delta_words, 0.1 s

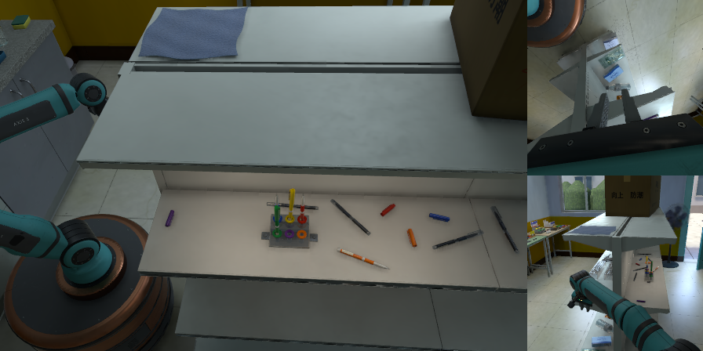R -451 884 973, 37 93 6, 22 -16 96, 24. Base. Camera 923, -3 74 67, 100 4 0

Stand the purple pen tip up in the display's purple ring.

R right 0 tipaway 0 B502532482
